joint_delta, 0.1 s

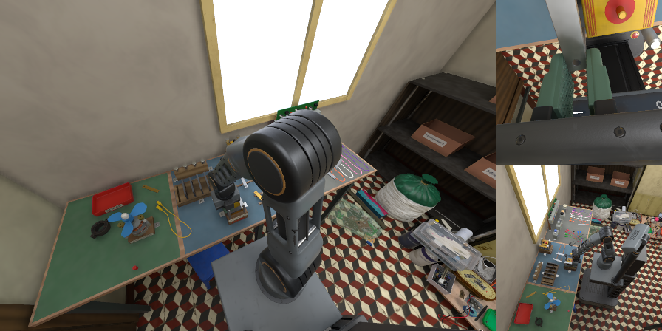R joints -15 7 140 0 34 15, 337 78 158, -1 0 -100, 0 -100 0, 16. Torso joints 517. Base. Camera 11 134 763, 61 -27 -75, -41 -91 0

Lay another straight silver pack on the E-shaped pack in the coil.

R500505501499493501495 B500500500
